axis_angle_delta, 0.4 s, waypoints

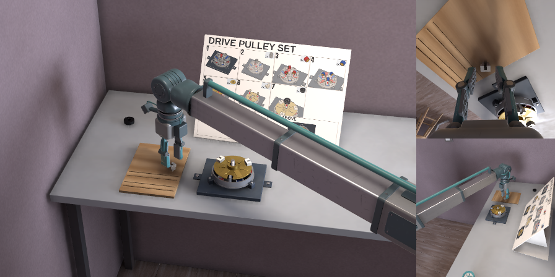R 865 -482 51, 1 0 -100, -51 -86 0, 36. Base. Camera 457 972 1185, 17 -80 -58, -98 -20 0

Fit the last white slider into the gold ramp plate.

position: 0.1 0.0 -1.7; rotation: 0.01 0.03 -1.00 0.6
base: 0.0 0.0 0.0
